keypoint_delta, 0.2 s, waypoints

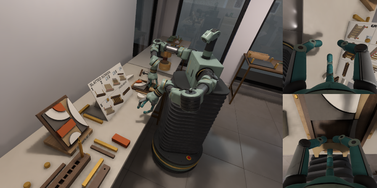R 176 773 1244, 2 100 -1, 80 -1 59, 25, tips 0 -18 146, 16 8 145, -22 13 147. L 80 713 844, -57 82 -8, -75 -56 -35, 47, tips 0 31 146, 27 -16 146, -27 -16 146. Base. Camera 827, 6 57 82, 99 -11 0

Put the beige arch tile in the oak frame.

R500500500512499509488500492t500503499i496499499m507496497 L500500500497497499503503502t500500500i500500500m501500500 B500500500
